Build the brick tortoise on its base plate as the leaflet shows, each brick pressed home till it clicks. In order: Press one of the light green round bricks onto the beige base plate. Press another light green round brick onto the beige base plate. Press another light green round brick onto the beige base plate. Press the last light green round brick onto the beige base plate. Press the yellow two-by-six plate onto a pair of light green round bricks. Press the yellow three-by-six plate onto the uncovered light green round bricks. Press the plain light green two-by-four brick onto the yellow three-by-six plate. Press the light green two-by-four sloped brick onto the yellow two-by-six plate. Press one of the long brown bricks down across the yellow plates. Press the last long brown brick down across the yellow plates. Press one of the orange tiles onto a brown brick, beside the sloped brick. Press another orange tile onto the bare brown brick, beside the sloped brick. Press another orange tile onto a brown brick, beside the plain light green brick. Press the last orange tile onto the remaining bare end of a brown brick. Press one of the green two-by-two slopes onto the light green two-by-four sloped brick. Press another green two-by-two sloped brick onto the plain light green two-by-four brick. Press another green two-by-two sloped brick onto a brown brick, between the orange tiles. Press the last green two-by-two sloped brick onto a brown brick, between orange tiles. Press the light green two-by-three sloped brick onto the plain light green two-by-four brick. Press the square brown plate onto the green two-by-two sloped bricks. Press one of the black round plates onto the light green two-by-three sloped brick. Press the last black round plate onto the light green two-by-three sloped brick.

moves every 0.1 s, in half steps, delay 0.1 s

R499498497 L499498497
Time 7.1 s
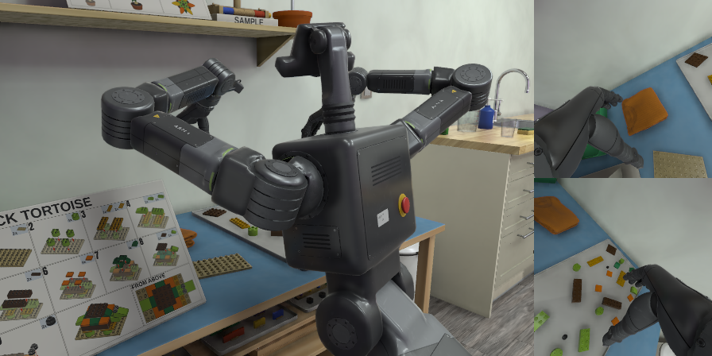C513 R543551594500600500420500560096t515488623i521606624m504606625r487607622l472604602e636506551 L453548549500600500580500440096t515512623i521394624m504394625r487393622l472396602e435517466

R498506499e502526514 L498506499e494532513
R498520499e505564533 L498524499e485584533
R496536500e504592539 L497542501e482626549
R497538501e499594530 L497540501e489632554
R499526497e498576519 L499524497e496604547
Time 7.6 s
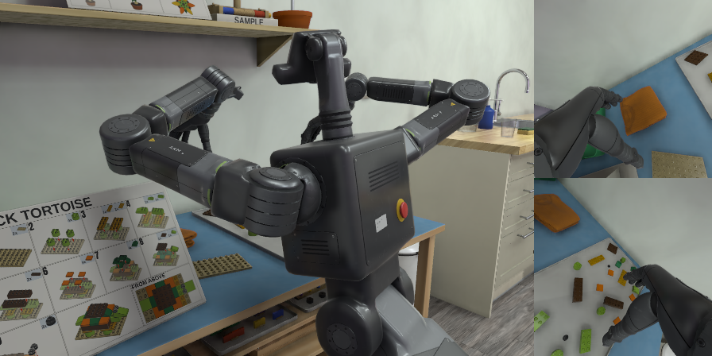C513 R543556594500600500420500560096t515488623i521606624m504606625r487607622l472604602e637516556 L452553550500600500580500440096t515512623i521394624m504394625r487393622l472396602e433531471

R502504495e501546512 L502504495e502552529
R503494493e502518505 L503492493
Re501502503
L502500496
hold
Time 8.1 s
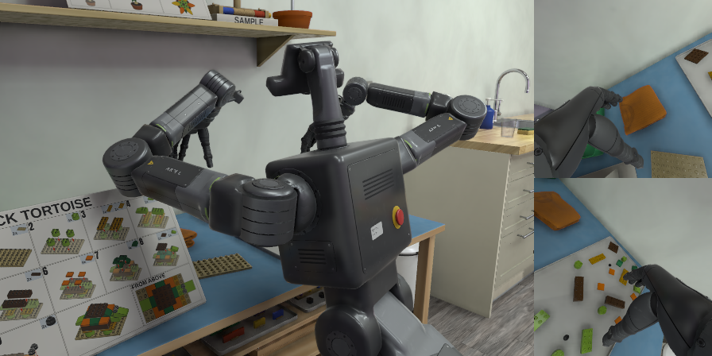C513 R543558594500600500420500560096t515488623i521606624m504606625r487607622l472604602e637526559 L453554549500600500580500440096t515512623i521394624m504394625r487393622l472396602e432544477

hold
B500498499
B500492497
B499485495
B499477492
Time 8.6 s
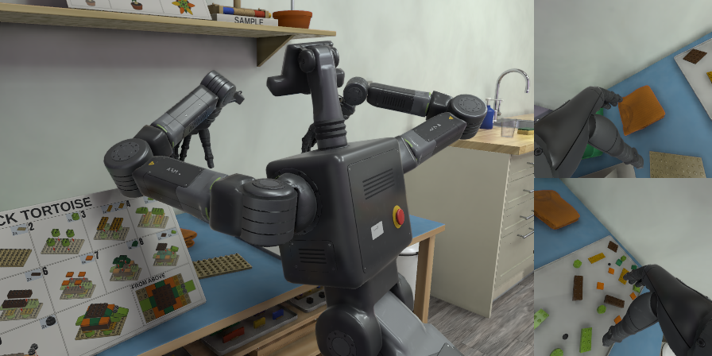C513 R545558596500600500421500561096t515488623i521606624m504606625r487607622l472604602e639526561 L455555552500600500580500439096t515512623i521394624m504394625r487393622l472396602e434544481

B499470489
B498464487
B498458485
B498452483
B497448482
